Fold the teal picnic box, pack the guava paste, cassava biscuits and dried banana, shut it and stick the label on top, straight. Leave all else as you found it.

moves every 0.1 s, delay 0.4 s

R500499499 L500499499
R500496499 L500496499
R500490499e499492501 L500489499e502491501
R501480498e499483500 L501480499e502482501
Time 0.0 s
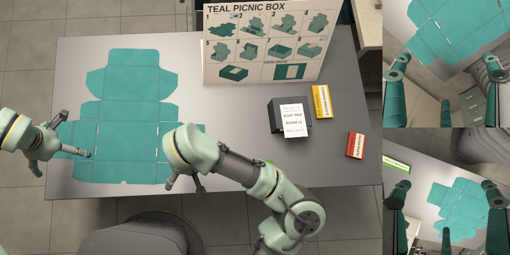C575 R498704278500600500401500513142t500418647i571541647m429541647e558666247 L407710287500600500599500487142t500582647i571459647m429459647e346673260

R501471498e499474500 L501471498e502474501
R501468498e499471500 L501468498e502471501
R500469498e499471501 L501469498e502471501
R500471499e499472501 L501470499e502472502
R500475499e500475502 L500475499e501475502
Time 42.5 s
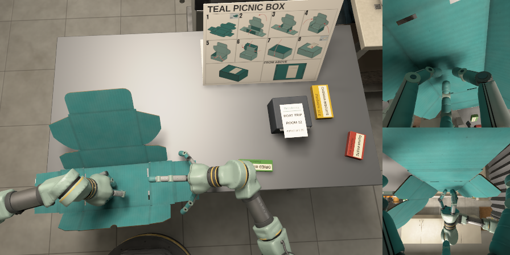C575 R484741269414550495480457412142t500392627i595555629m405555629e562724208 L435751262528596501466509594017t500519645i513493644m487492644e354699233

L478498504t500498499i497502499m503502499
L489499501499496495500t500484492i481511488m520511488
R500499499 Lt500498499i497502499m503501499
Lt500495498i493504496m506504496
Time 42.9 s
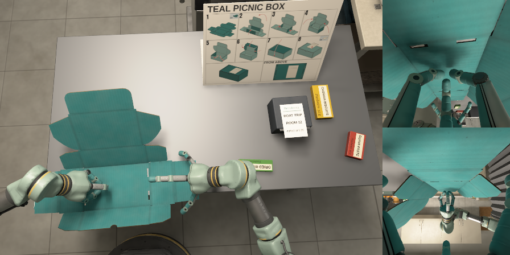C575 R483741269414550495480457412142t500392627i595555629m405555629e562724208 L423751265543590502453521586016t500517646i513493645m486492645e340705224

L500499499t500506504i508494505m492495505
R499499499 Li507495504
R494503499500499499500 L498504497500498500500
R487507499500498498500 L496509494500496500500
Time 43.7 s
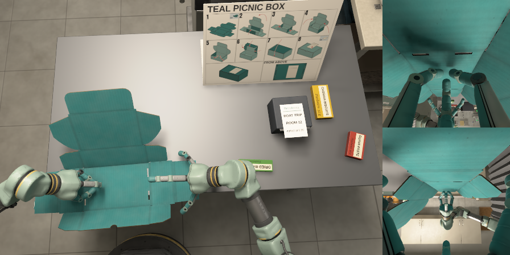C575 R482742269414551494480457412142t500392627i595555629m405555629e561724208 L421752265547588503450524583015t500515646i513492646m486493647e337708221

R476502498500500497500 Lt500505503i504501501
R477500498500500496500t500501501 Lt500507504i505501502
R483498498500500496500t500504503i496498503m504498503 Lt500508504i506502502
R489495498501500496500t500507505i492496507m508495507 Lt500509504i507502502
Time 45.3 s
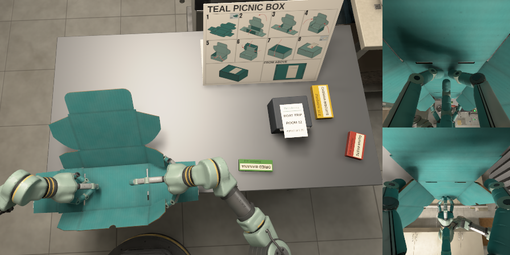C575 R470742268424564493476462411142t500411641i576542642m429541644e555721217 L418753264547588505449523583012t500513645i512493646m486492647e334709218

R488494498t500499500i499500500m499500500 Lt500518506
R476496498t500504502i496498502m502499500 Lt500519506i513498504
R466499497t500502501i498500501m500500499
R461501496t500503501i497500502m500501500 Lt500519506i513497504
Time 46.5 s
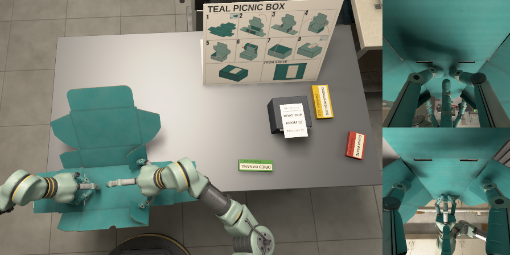C575 R449741266428569494474464410142t500418644i568538647m434538645e542723226 L418753264547588505449523583014t500515646i513494646m486492647e334709218

Rt500502501i503502498 Li513494505
Rt500504502
Rt500505503i504501499 Lt500516505
Rt500505502i504501499
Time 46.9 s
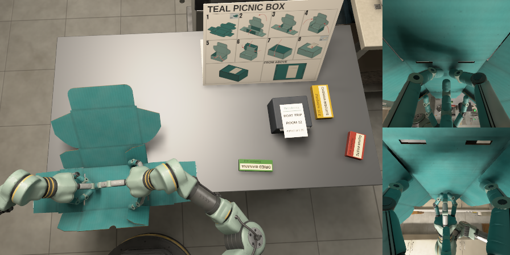C575 R445742266427568494474464410142t500416643i568539645m433539645e539724227 L418753264547588505449523583015t500516646i514493646m486492647e334709218

Rt500504502 Li513494505
Lt500515505i514493505
hold
hold
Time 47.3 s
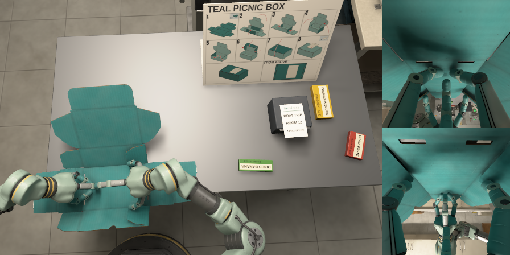C575 R445742266427568494474464410142t500422646i572540644m433539645e539724227 L418753264547588505449523583016t500516646i514493646m486492647e334709218

R500500500 Lt500514505
Rt500499500 Li514493505
Ri502501500
hold
Rt500498500 Lt500513505i514492505
Ri501500500
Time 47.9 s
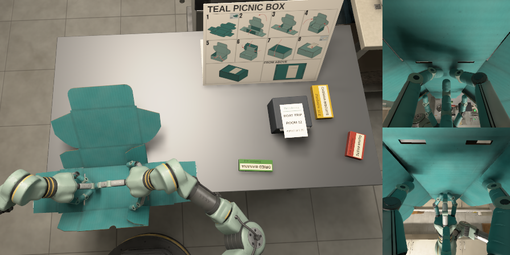C575 R445742266427568494474464410141t500424647i572541644m433539645e539724227 L418753264547588505449523583016t500516646i514493646m486492647e334709218

Rt500498499
Rt500498499
Rt500498499i500499499 Lt500513505
Rt500498499
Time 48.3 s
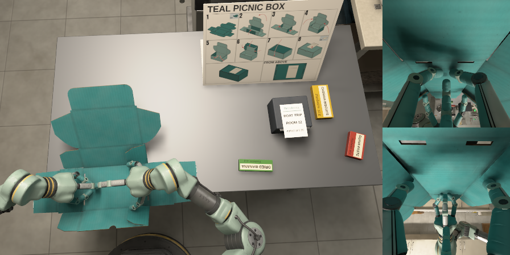C575 R445742266427568494474464410142t500423647i573541645m433539645e539724227 L417753264547588505449523583015t500515646i514492646m486492647e334709218

Li514492506
Lt500513505
hold
hold
Lt500512505i515492505
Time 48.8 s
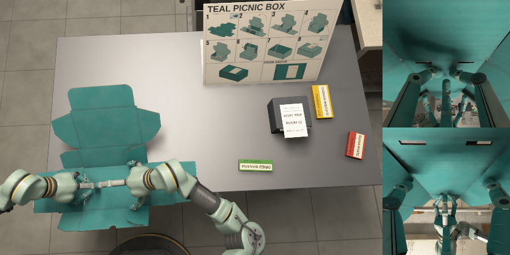C575 R445742266427568494474464410142t500421646i572540644m433539645e539724227 L417753264547588505449523583015t500515646i514492646m486492647e334709218

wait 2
Ri500500501 Li515493505
Rt500500499 Lt500513504
Rt500501500
hold
Ri499500500
hold
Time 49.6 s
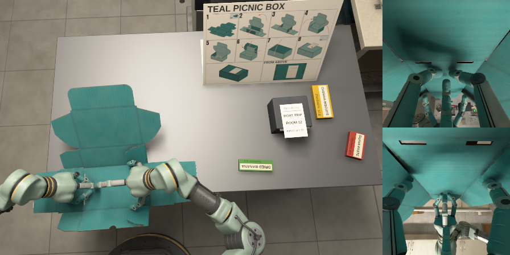C575 R445742266427568494474464411142t500421645i573540644m433539645e539724227 L417753264547588505449523583015t500515647i514491647m486492647e334709218

Rt500501501
Lt500512504
Li516493505
Ri495499501m503498501
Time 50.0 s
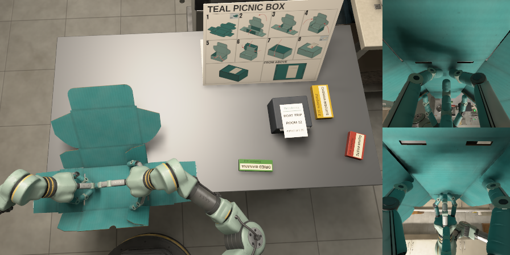C575 R445742266427568494474464410142t500422645i572540645m433539645e539724227 L417753264547588505449523583015t500515646i514492647m486492647e334709218

R513501502t500506502i491496502m504497502 Li516494505
R535503504499500501500t500506501i491496502m504497502
R557505507t500510500i487493501m510494501
R568506508t500507499i489494500m512493500
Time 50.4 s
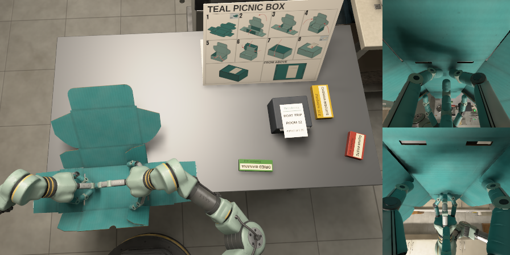C575 R445742266427568494474464410141t500423646i571540645m434539645e539724227 L417753264547588505449523583015t500515646i514492647m486492647e334709218

R572502508500500504500t500506499i490494500m511494500
R572497508500500507500t500505499i490494500m511494500
R567493505496503510500t500506500i490494500m511494500
R559490502492506511500t500507500i491494500m505497500
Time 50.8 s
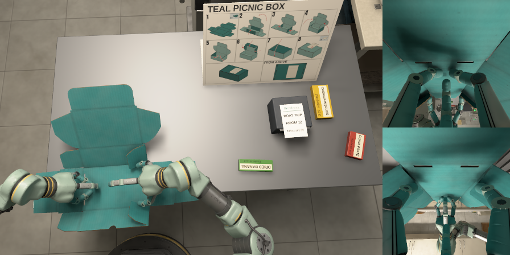C575 R462744268427568493474463411112t500434647i555532647m445531646e548723222 L417753264547588505449523583015t500515646i514492647m486492647e334709218

R546491497487511510500t500508500i496497500m505497500 Lt500512503
R534493494484513508500t500509500i497498500
R525495492481515505500t500509500
R520497492480516504500t500506500i487493498m512493499 Lt500510504
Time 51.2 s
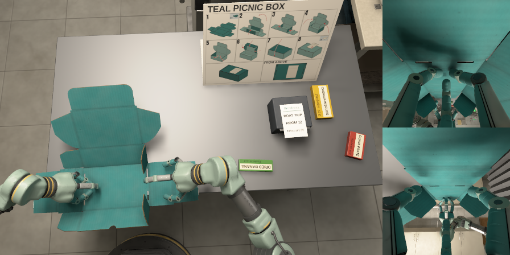C575 R481742269421561493475458413093t500441647i545526647m455526646e560720213 L417753264547588505449523583015t500515646i514492647m486492647e334709218

R517497491480516503500t500501500i499500500m501500500 Lt500506502i507498502m502501499
R516498491480516503500t500507499i493496499m507496499e511503482 Lt500498499i497502498m506503497
R516497490480516503500t500501500i505503501m495503501e510503482 Lt500494498i491505496m510505495
R516497490480516503500 Lt500492497i487508494m512506494e503509499
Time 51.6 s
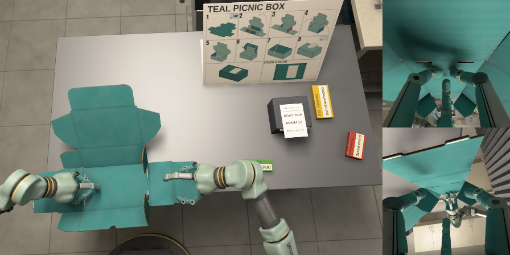C575 R491740268415553495467440427079t500451647i540523646m460523646e566720206 L417753264547588505449523583016t500517646i514492646m486492647e334709218

R516496490481516503500 Lt500493497i488508493m511506493
R517496490481516503500m498501500 Lt500497500i493504496m506503497
R517496490481516503500t500499500 Lt500501502i497502499m503501499
R517497490480516503500 Lt500503502i499500500m500499500
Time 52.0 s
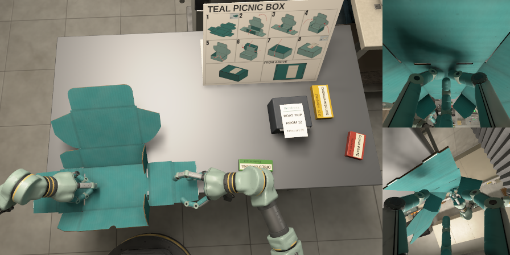C575 R497740265413549500457423452078t500453647i540523647m459524647e570720199 L417754265547588505448523582000t500509642i506496643m494497643e334709218

R517499490480516503500 Lt500504503i501499501m499499501
R517501489480516504500 Lt500504503i503499501m498498501
R517512489483516505500 Lt500505503i504498501m497498501
R517527488487515507500 Lt500506503m497498501
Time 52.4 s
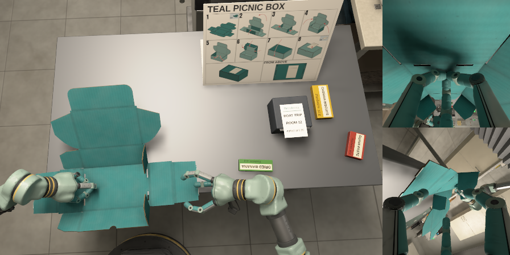C575 R502739262412547505454415475080t500452647i541524647m458524647e574719192 L417754264547588505448523582000t500508642i506496643m493497643e335710218

R514531490491512506500 Li504498502m497498501
R509523494 Li504498502m498499501
R504510497 Lm498499501
R500502499500501501500
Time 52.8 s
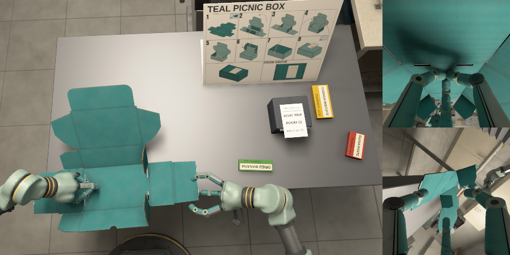C575 R508742259411544512456410501080t500452647i541524647m458524647e578718184 L417754264547588505448523582003t500508642i508495643m490494644e335710218

Lm500500501
R499499499
Li503499502m501501500
R497500498 Li504499502
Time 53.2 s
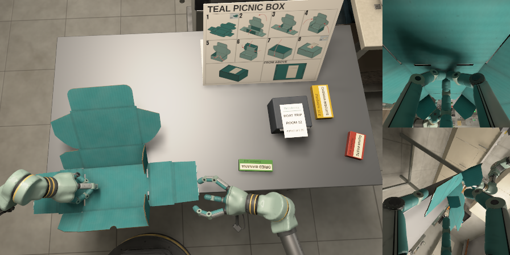C575 R510748258410541515460409507080t500452647i541524647m458524647e578720180 L417754264547588505448523582005t500509642i508495643m488493645e335710218

R490502497 Lt500506504m499500500
R482504496
R476503496 Li505498503m499499500
R474499497
R478490499 Lt500507503
